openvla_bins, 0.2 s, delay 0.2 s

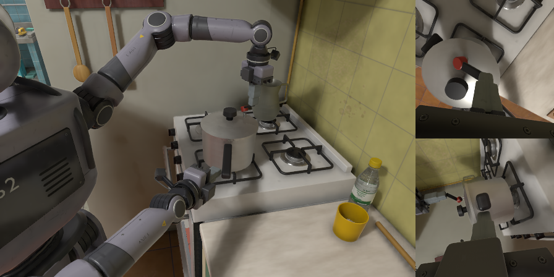R 19 92 764, 50 -27 82, -11 92 38, 0. L 147 -120 891, -1 84 53, 54 46 -71, 0. Camera 708, 1 -85 -53

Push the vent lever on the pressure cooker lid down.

128 128 128 128 128 128 0 130 137 129 128 128 128 0
